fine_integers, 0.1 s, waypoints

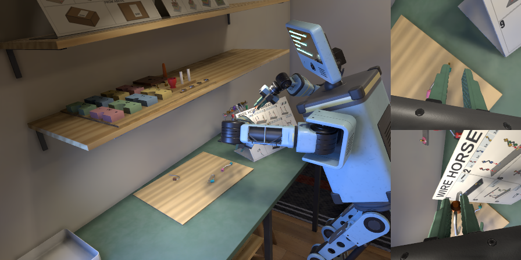R 561 -203 300, 66 27 -71, -59 -40 -70, 15. L 562 16 122, 51 -30 -80, -84 -35 -41, 20. Base. Camera -251 1272 916, 61 -68 -40, -77 -62 -12
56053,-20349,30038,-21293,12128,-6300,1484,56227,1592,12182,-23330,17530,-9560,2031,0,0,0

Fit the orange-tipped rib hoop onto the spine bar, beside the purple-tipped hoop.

58633,-23271,33205,-21034,9997,-8472,0,57850,3002,9880,-25186,18099,-6972,2105,0,8,2
